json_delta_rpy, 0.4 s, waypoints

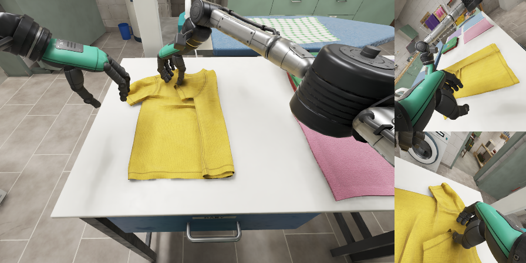R 656 76 931, -1 0 -100, 43 90 -1, 26, tips 15 26 124, 21 67 125, 4 68 125, -13 68 122, -27 70 109. L 468 196 1010, 4 -9 -100, -35 93 -9, 43, tips 15 -18 124, 21 -76 125, 4 -76 125, -13 -76 122, -28 -78 109. Base. Head 0 42. Camera 141 0 1282, 65 0 -76, 0 -100 0

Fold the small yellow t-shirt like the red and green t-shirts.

{"right": {"position": {"x": -15.0, "y": 10.7, "z": 35.9}, "rotation": {"roll": 0.0, "pitch": -0.4, "yaw": 3.4}, "grip": 0.40, "thumb": {"thumb_x": -0.1, "thumb_y": -5.8, "thumb_z": -0.1}, "index": {"index_x": 0.0, "index_y": 6.3, "index_z": 0.1}, "middle": {"middle_x": 0.0, "middle_y": 5.8, "middle_z": 0.0}, "ring": {"ring_x": 0.0, "ring_y": 5.5, "ring_z": 0.1}, "little": {"little_x": -0.1, "little_y": 5.9, "little_z": 0.0}}, "left": {"position": {"x": 70.3, "y": 33.8, "z": -5.1}, "rotation": {"roll": 4.0, "pitch": 1.5, "yaw": 5.8}, "thumb": {"thumb_x": 0.1, "thumb_y": 0.2, "thumb_z": 0.0}, "index": {"index_x": 0.0, "index_y": -0.1, "index_z": 0.0}, "middle": {"middle_x": 0.0, "middle_y": -0.1, "middle_z": 0.0}, "ring": {"ring_x": 0.0, "ring_y": -0.1, "ring_z": 0.0}, "little": {"little_x": 0.0, "little_y": -0.2, "little_z": 0.0}}, "base": {"forward": 0.0, "left": 0.1, "turn_left": 0.0}}
